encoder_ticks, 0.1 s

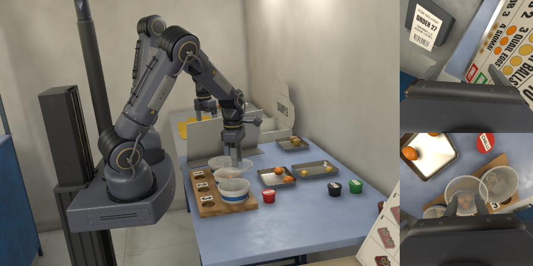R joints -28 43 6 103 -28 49 75, 407 6 968, 0 0 -100, -36 -93 0, 40. L joints -14 14 -56 116 -5 43 -2, 314 422 991, 0 -1 -100, 57 -82 0, 110. Torso joints 577. Base. Camera 329 -1271 1472, -3 96 -29, 99 0 -11
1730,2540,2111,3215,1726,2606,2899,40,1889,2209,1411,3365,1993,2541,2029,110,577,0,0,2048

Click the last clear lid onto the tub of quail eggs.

1675,2530,2118,3247,1735,2600,2954,35,1889,2209,1412,3365,1993,2541,2029,110,577,0,0,2048
